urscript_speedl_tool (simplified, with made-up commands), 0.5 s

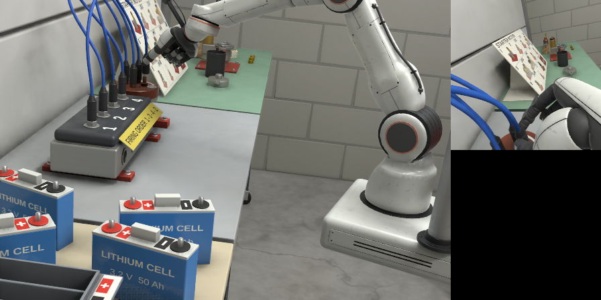R -200 384 1833, -70 69 18, 21 -4 98, 3, tips 21 52 174, 28 88 178, 10 65 89, -15 61 79, -32 59 72. Base. Camera 592, 3 34 94, 100 -9 0

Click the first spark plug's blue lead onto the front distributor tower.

speedl(in_tool([-0.023, -0.001, 0.020, 0.02, -0.02, 0.00]), a=5)
rq_move(255)
set_thumb([0.000, -0.034, 0.016])
set_index([-0.008, 0.034, 0.017])
set_middle([0.000, 0.000, -0.004])
set_ring([0.001, 0.002, -0.004])
set_little([-0.001, 0.002, -0.002])
set_base([0.000, 0.000, 0.000])
